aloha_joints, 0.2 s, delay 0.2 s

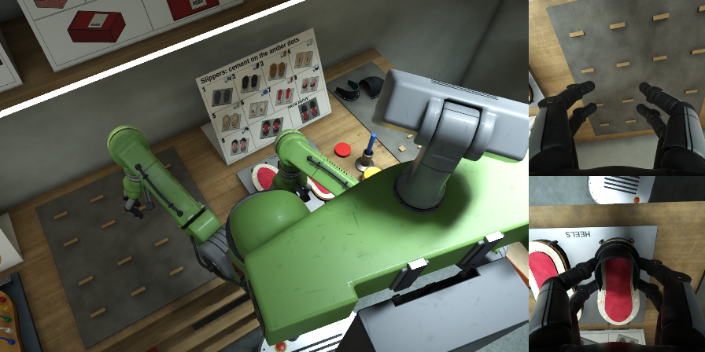R joints -36 -27 83 49 48 -132 -18, 396 28 68, 0 0 -100, -20 98 0, 48, tips 19 -32 146, 18 32 146, -18 35 146, -18 -34 146. L joints 29 -19 94 42 108 162 -10, 436 392 184, 0 0 -100, 0 100 0, 62, tips 19 39 147, 18 -39 147, -18 -39 146, -18 39 147. Torso joints 748. Base. Camera -196 302 1192, 52 -18 -84, -33 -94 0
[0.498, -0.333, 1.646, 0.738, 1.881, 2.821, -0.182, 0.49, 0.019, 0.039, 0.147, 0.018, -0.039, 0.147, -0.018, -0.039, 0.146, -0.018, 0.039, 0.147, -0.621, -0.474, 1.445, 0.850, 0.842, -2.299, -0.311, 0.38, 0.019, -0.032, 0.146, 0.018, 0.032, 0.146, -0.018, 0.035, 0.146, -0.018, -0.034, 0.146, 0.748, 0.000, 0.000, 0.000]

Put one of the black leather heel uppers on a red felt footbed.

[0.498, -0.334, 1.646, 0.739, 1.881, 2.821, -0.182, 0.50, 0.019, 0.039, 0.147, 0.018, -0.039, 0.147, -0.018, -0.039, 0.146, -0.018, 0.040, 0.146, -0.622, -0.468, 1.416, 0.856, 0.821, -2.268, -0.330, 0.26, 0.019, -0.018, 0.143, 0.018, 0.012, 0.141, -0.018, 0.013, 0.141, -0.018, -0.013, 0.141, 0.748, 0.000, 0.000, 0.000]
